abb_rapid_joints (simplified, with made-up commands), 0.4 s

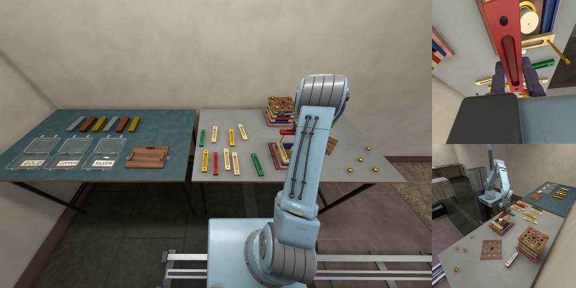R joints 12 42 -20 84 -3 67 36, 592 -240 180, 0 0 -100, -100 1 0, 27. Torso joints 507. Base. Camera 18 184 712, 66 0 -75, 0 -100 0
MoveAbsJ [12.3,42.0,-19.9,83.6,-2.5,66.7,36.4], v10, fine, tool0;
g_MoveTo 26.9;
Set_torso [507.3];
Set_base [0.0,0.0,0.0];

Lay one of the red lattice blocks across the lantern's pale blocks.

MoveAbsJ [13.9,44.5,-20.0,78.7,-2.1,66.2,35.9], v80, fine, tool0;
g_MoveTo 17.2;
Set_base [0.0,-0.2,0.0];
